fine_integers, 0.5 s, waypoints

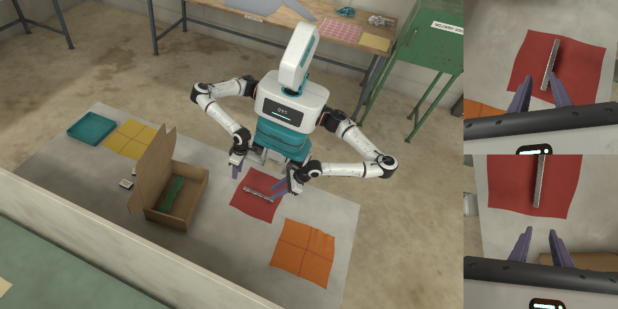R 438 -70 151, 0 0 -100, 100 7 0, 38. L 411 123 102, 21 -49 -84, -89 -46 4, 38. Base. Camera 1275 281 1327, -59 -28 -75, -49 87 7
43791,-7024,15066,21434,22946,-83,3816,41085,12325,10204,23510,-14085,6463,3773,0,0,0

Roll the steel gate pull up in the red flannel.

44897,-6910,13634,21433,22948,-77,3816,42836,15998,10995,28415,-9249,4737,3773,-2,1,-1
